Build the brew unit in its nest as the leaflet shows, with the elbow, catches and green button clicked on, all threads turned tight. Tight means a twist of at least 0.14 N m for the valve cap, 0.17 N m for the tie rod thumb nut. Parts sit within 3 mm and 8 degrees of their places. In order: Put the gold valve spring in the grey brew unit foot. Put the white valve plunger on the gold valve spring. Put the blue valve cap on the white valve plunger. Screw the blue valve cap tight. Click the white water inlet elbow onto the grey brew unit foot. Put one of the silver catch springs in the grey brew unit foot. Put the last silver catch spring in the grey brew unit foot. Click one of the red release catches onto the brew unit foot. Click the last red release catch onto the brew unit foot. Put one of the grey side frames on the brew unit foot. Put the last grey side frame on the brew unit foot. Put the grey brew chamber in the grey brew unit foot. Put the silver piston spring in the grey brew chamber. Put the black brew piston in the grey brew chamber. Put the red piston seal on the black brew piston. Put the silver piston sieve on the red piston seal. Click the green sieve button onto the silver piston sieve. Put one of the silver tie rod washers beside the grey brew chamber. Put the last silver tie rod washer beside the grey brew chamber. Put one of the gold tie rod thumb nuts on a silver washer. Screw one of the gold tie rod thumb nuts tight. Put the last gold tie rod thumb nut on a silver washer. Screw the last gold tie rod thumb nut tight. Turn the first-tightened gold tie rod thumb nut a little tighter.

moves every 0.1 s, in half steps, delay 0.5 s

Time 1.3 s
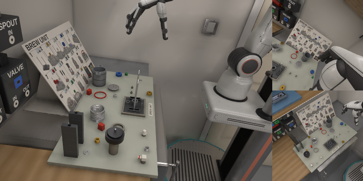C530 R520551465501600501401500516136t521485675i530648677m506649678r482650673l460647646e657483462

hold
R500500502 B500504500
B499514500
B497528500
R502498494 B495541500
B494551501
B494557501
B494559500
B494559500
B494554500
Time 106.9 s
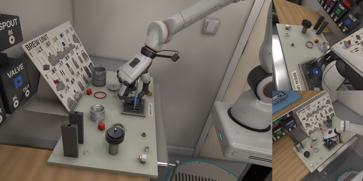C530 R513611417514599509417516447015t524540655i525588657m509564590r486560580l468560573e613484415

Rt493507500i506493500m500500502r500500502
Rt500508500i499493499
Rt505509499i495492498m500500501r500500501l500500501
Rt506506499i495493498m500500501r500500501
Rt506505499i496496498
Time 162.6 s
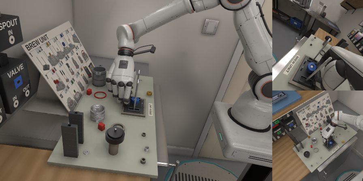C530 R506614417510599495487496401000t524559652i527572655m509564589r485561579l469559572e585500426

R496486506500502502500i505476483
R487474513502506506500t503515490i503487489m500500503r500499502l501499502
R473474523504510510500t501494499i500508498m500499506r500499506l501499505
R463484528507512514500t500479501i497523501m500496512r501497511l501496509
R471500523507510512500t499477504i497524503m499499512r501498507l501497509
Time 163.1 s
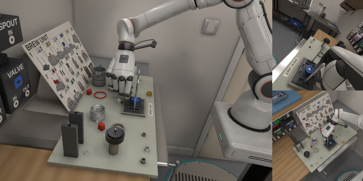C530 R506609417510599495487496401000t524559653i527572655m509564589r485561579l469559572e586499426

R485510515504506508500t499483503r500499504
R494510506i499505501m500501505r500500503
Rr499500503l501500502
Rr500500503
Rt500501500i500499500r500499502
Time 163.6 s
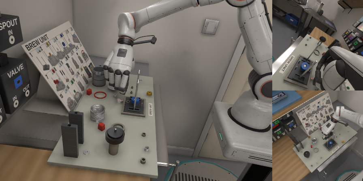C530 R499605423502600498480499402006t524547653i526587655m509561598r486558588l469556579e588498426

hold
hold
R502480500500510500500t501505500i501494500
R502458500500524502500
R504436500502548504500i500494500
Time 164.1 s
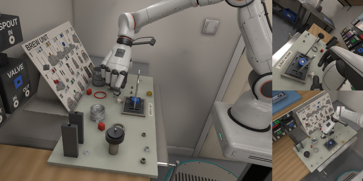C530 R497606424500600500478500402021t524536655i524597657m509561605r486558593l470555585e588498427

R504426500502568504500t500502500i500496500
R504422500502574504500
R504428498504570506500t500502500
R502434498504564506500t500503500
R502444498504556504500t500502499i501496498m500500499r500500499l500501499
R502450498504550502500t500501500i500499500m500501500r500500501l500501500
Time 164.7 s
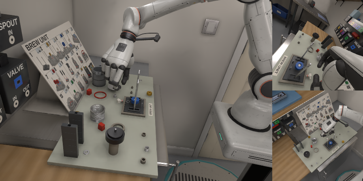C530 R497596424499600501453500412013t525541655i525590657m509561605r486557593l470555585e601489422

R502454498504546502500t500501500r500500501
R502468500506544502500r500500501l500500501
R504488498506540502500i500501500
R504498498504540500500
R504500498504538500500
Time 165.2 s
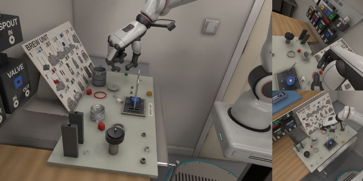C530 R498579424498600505411500455008t525545654i525587656m509561605r486557593l470555584e622482414

R502508498504538500500
R502522498504538500500
R500534500506538500500
R500538500506538500500
R500540500504540498500
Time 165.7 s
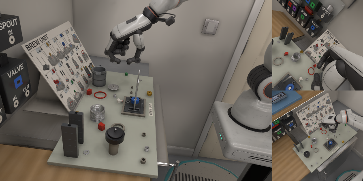C530 R498574424500600508400501495009t525545655i525588657m509562605r486557594l470556585e630481411

R500546500504546498500
R500554500506554498500
R498558500506558498500
R498566502506566496500
R498576504506576494500
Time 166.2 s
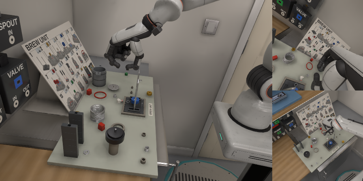C530 R498581424504599510405500531009t525545655i525588657m509562605r486557594l470556585e626482410

R498574502506572494500
R500566502506560494500
R502550502504538496500
R504538502502520498500
R504520502500510498500
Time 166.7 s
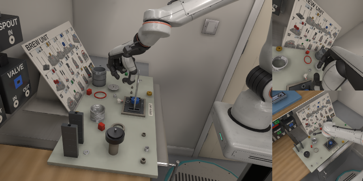C530 R498597424511599509437500577009t525545655i525588657m509562605r486557594l470556585e605487405

hold
hold
hold
hold
R502512502
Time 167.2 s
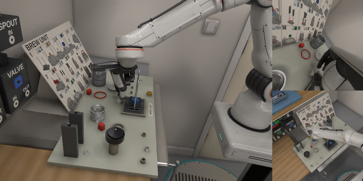C530 R498611424516598506473499596009t525545655i525588657m509562605r486557594l470556585e590495402

R502524502500504500500
R502526502
R502520500
hold
R502502502
R502498502
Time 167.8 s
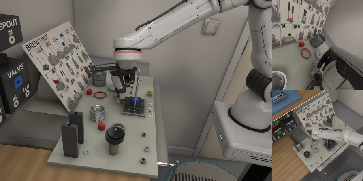C530 R498613424517598506474499597009t525545655i525588657m509562605r486557594l470556585e588496402

hold
hold
Rt500503500i500497500
Rt500505500i501495500
Ri501495500
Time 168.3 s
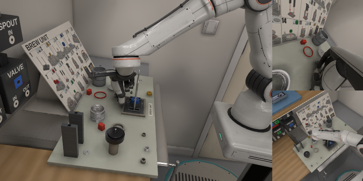C530 R498617424517598505475499597009t525545655i525588657m509562605r486557594l470556585e586497402

Rt500499500i500498499
Rt500500499i500497498m500500499r500500499l501500499
Rt500503498i500495497m500500496r500500496l501500497
Rt501505498i501495498m500499495l501501496
Rt501503499i501498499m500500495r500500496l501500496
Rt500503500i500498500m500500495r500500496l500501496
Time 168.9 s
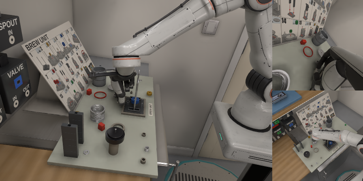C530 R498617424517598505475499597005t524548655i526586658m509562605r486557594l470556585e586497402

Rt500503500i500498500m500500496r500500496
Rt500503499i500497499m500500496r500501496l500501497
Rt501505498i501495498m500500496r500501496l500501497
R502500502m500500496r500501496l501501497
Rt500505498m500500496r499501496l500501497
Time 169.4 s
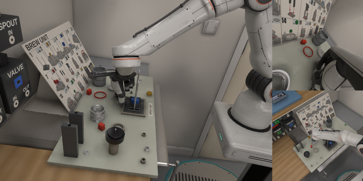C530 R498617424517598505475499597000t525551653i526581655m509562599r486557589l470556580e586497402

R502502500m500501496l500501497
Rr499502498
Rm500502498r500502498l500501498
R502502502
Rr500502499
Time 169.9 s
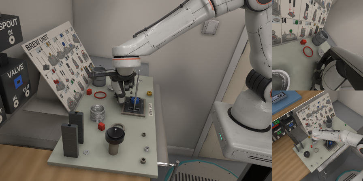C530 R498617424517598505475499597000t525551654i526581656m509562592r486558583l470558575e586497402

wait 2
R498482504500502500500
R491462512500504500500
R472458537500510500500
R459468562500518500500
R470484584500524500500
R493494594500526500500
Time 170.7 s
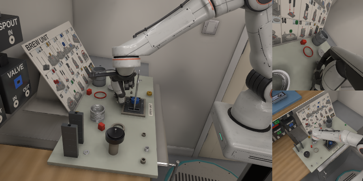C530 R498617424517598505475499597000t525551654i526581656m509564589r486561580l469560572e587497402

R511498598500526500500
R521498597500526502500
R533500593502526502500
R542502588502528500500
R554502579502530500500
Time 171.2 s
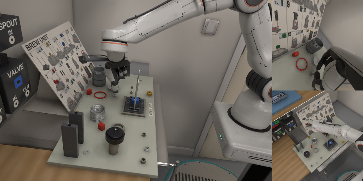C530 R491609439518598503491499600000t524551654i526581656m509564589r486561580l469560572e581501408

R564502575502530500500
R571502567502528500500
R577504560502528498500
R581506550502526498500
R584508544502524498500
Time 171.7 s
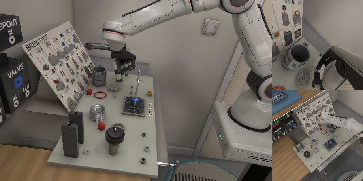C530 R499610464517598497517500599000t524551654i526581656m509564589r486561580l469560572e581502419

R584512532500520498500
R573514518500516498500
R551520510502510498500
R524522503502504498500
R510514500
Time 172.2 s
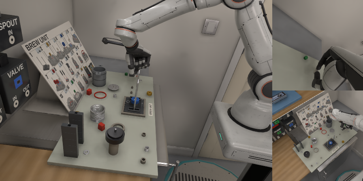C530 R519611480516598493542499591000t524551654i526581656m509564589r486561580l469560572e588498425

hold
R502498500500500500500
Rt501506497
hold
hold
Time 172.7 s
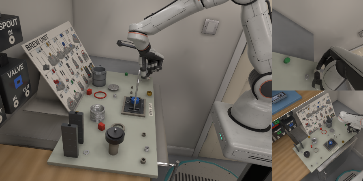C530 R532617484516598492551499586000t524551654i526581656m509564589r486561580l469560572e591496427

R502500500
R502502500
hold
hold
hold
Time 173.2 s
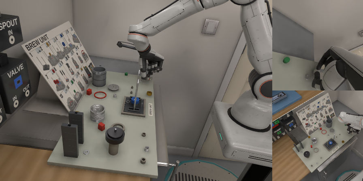C530 R533617484516598492552499586000t525551654i526581656m509564589r486561580l469560572e591496427

Rt500503499i500497499
Rt499500500i500499500
Rt500499500i500501500
Rt500498500i500502500
Rt501497500i500503500
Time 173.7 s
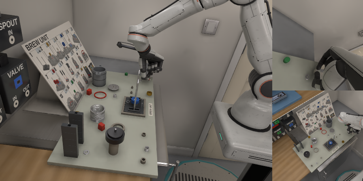C530 R533617484516598492552499586000t525551654i526581656m509564589r486561580l469560572e591496427

Rt500496500i499505500m500498507r500500504l500499502
Rm500499508r500499506l501497508
Rm500499508r500498505l501498505
Rm499500508r500497508l501498508
Rm499499507r500499505l501499506
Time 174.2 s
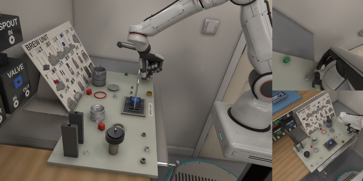C530 R533617484516598492552499586002t524550654i526582656m509564589r486561580l469559572e591496427

Rm500499505r499501504
Rm500500503r500500503
Rm500500502l500500501
hold
Rm500500501r500499502
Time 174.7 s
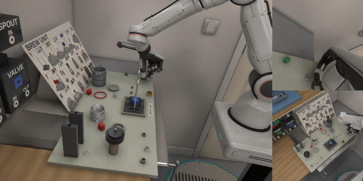C530 R533617484516598492552499586007t524546654i525587656m509562600r486558589l469556580e591496427

R504498498504500508500
R506498498513498523500
R508496498520498533500
R508496498522498537500
R506498498522498537500
R508500496522498537500
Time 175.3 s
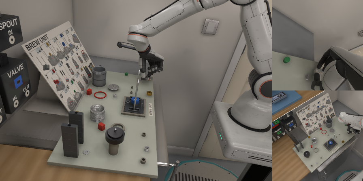C530 R532617484515599492552499586007t524546654i525587656m509561605r486558593l469556584e591496427

R506502498515498527500
R504502498507500512500
hold
hold
hold
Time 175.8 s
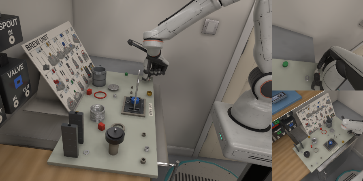C530 R532617485484598511550499587007t524546654i525587656m509561605r486557594l469556584e606487420

hold
Rt500505500i500496500
hold
Ri500496500
Rt500503500i500496500
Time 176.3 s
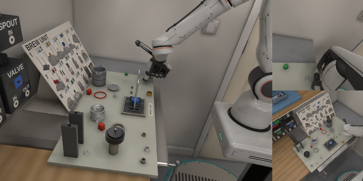C530 R532617485476596516549498587007t524546654i525587656m509561605r486557594l469556584e607487419

Ri500495500
Rt500503500
Rt500499500i500499500
Rt500501499i500498499m500501500r500500499l501500499
Rt501503497i501496497m500500496r500500496l501500496
Rt501505497i501495497m500500495
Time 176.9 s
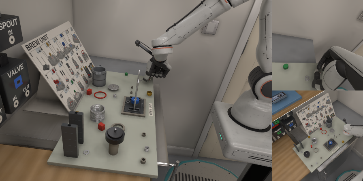C530 R532617485476596516549498587000t524552654i526582657m509561605r486557594l469556584e607487419

Rm500500495r500500496l501501496
Rt500506498i501494498m500500495r500500496l501501496
Rm500500496r500500496
Rm500500496r500501496l500501497
Rm500500496r500501496l500501497
hold
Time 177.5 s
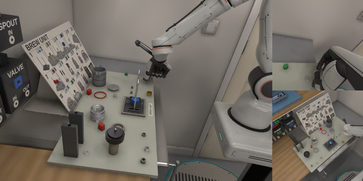C530 R532617485476596516549498587000t525551654i526581656m509562601r486557590l470556581e607487419

Rm500500496r499501496l500501497
hold
Rm500501497r499501497l500501498
R502498500
R500494500m500502498r500502499
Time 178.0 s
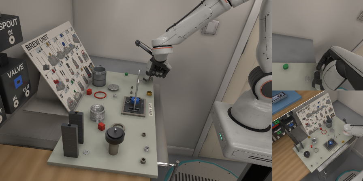C530 R532617485476596516549498587000t524551655i526581657m509562594r486558584l470558575e607487419

R500492500498500498500
R498492502494500490500
R496492504489500483500r499502499
R494494504487498475500
R494494504482498469500
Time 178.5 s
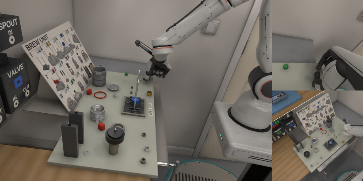C530 R532617485476596516549498587000t524551655i526581657m509563590r486559580l469559573e607487419

R492496504480498465500
R490496504480498463500
R490498504480498461500
R490500504478498461500
R492502504478498461500
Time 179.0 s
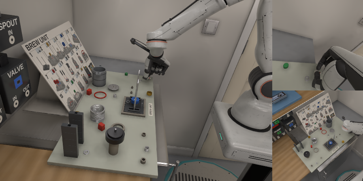C530 R532616485491599507549498587000t524551655i526581657m509564589r485561580l469559572e601489422

R492502506480498461500
R492504506480498461500
R492506504478498459500
R494506504480498461500
R494506504482498465500
